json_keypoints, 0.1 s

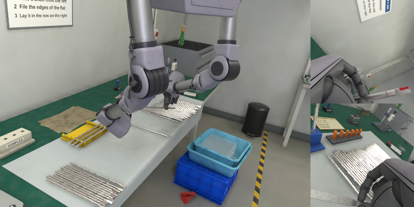R 326 -288 99, 4 7 -100, 68 -73 -2, 0, tips 15 34 109, 21 52 110, 5 45 63, -12 43 56, -28 40 51. L 260 -28 255, 7 -95 30, -100 -7 1, 0, tips 15 -37 108, 21 -53 109, 5 -45 63, -12 -43 56, -28 -40 51. Base. Camera -570 650 646, 67 -64 -38, -65 -75 11
{"right": {"points": [320.8, -296.0, 218.5, 319.3, -280.5, 99.1, 332.9, -295.2, 98.7], "thumb": [14.7, 33.7, 108.8], "index": [21.3, 51.7, 110.0], "middle": [5.0, 44.6, 63.4], "ring": [-11.8, 43.0, 56.4], "little": [-27.7, 39.9, 51.2]}, "left": {"points": [251.0, 86.2, 219.8, 250.0, -28.8, 255.5, 269.9, -27.3, 255.3], "thumb": [14.9, -36.6, 108.2], "index": [21.4, -53.2, 109.0], "middle": [5.0, -44.8, 63.0], "ring": [-11.8, -42.8, 56.1], "little": [-27.7, -40.1, 51.1]}, "base": [0.0, 0.0, 0.000]}

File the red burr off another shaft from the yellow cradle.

{"right": {"points": [320.8, -296.1, 242.5, 319.3, -280.5, 123.1, 332.9, -295.2, 122.7], "thumb": [17.6, 45.8, 102.7], "index": [20.3, 40.9, 102.0], "middle": [5.0, 44.6, 63.8], "ring": [-11.7, 43.0, 56.3]}, "left": {"points": [251.0, 86.2, 243.9, 250.0, -28.8, 279.5, 269.9, -27.3, 279.3], "thumb": [17.2, -45.9, 104.7], "index": [20.4, -43.1, 101.7], "ring": [-11.7, -42.9, 56.1], "little": [-27.5, -40.2, 51.1]}, "base": [0.0, -0.2, 0.000]}
